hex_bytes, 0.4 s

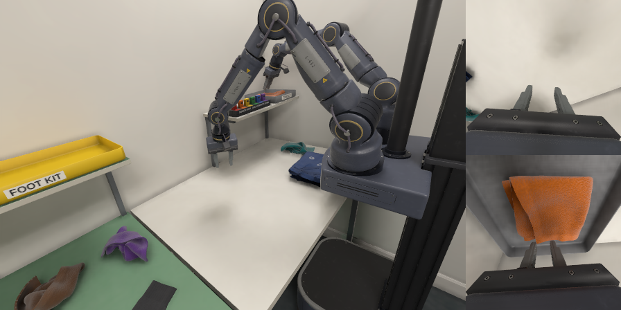R 195 174 1388, -33 90 30, -66 0 -75, 27. L -71 370 762, -4 97 25, -99 0 -16, 44. Base. Camera 563, -4 41 91, 100 9 0

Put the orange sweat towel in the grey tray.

82E8189727F982F810C1980080080080080080098B800800800
